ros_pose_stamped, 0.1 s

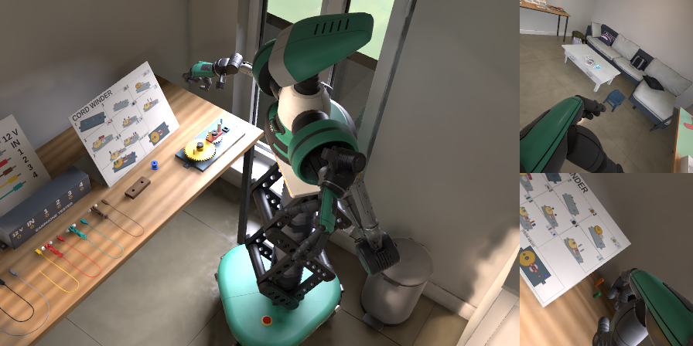R 243 -556 184, 18 -29 -94, 86 -42 29, 19, tips 16 23 106, 17 71 108, 7 43 74, -10 40 66, -21 39 60. L 222 501 570, 85 -1 -53, 8 -99 15, 96, tips 15 12 123, 21 -106 124, 4 -106 125, -13 -107 122, -28 -104 102. Base. Camera 576 1253 1613, -23 -66 -72, -96 26 8
right_pose: {position: {x: 0.2429, y: -0.5562, z: 0.1835}, orientation: {x: 0.842, y: 0.512, z: 0.003, w: 0.172}}
right_gripper: {position: 0.0189}
right_thumb: {thumb_x: 0.0165, thumb_y: 0.0231, thumb_z: 0.1061}
right_index: {index_x: 0.0168, index_y: 0.0707, index_z: 0.1076}
right_middle: {middle_x: 0.0065, middle_y: 0.0433, middle_z: 0.0738}
right_ring: {ring_x: -0.0098, ring_y: 0.0398, ring_z: 0.0660}
right_little: {little_x: -0.0214, little_y: 0.0392, little_z: 0.0596}
left_pose: {position: {x: 0.2215, y: 0.5007, z: 0.5695}, orientation: {x: 0.872, y: 0.072, z: 0.481, w: 0.048}}
left_gripper: {position: 0.0960}
left_thumb: {thumb_x: 0.0151, thumb_y: 0.0120, thumb_z: 0.1231}
left_index: {index_x: 0.0211, index_y: -0.1056, index_z: 0.1242}
left_middle: {middle_x: 0.0040, middle_y: -0.1062, middle_z: 0.1253}
left_ring: {ring_x: -0.0126, ring_y: -0.1069, ring_z: 0.1215}
left_little: {little_x: -0.0281, little_y: -0.1044, little_z: 0.1022}
base: {forward: 0.0000, left: 0.0000, turn_left: 0.000}

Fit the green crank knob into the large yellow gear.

right_pose: {position: {x: 0.2429, y: -0.5554, z: 0.1841}, orientation: {x: 0.841, y: 0.512, z: 0.002, w: 0.172}}
right_gripper: {position: 0.0190}
right_thumb: {thumb_x: 0.0164, thumb_y: 0.0230, thumb_z: 0.1060}
right_index: {index_x: 0.0162, index_y: 0.0704, index_z: 0.1074}
right_middle: {middle_x: 0.0066, middle_y: 0.0433, middle_z: 0.0739}
right_ring: {ring_x: -0.0098, ring_y: 0.0399, ring_z: 0.0662}
right_little: {little_x: -0.0213, little_y: 0.0392, little_z: 0.0597}
left_pose: {position: {x: 0.2215, y: 0.5021, z: 0.5690}, orientation: {x: 0.872, y: 0.072, z: 0.481, w: 0.048}}
base: {forward: 0.0047, left: -0.0427, turn_left: 0.019}
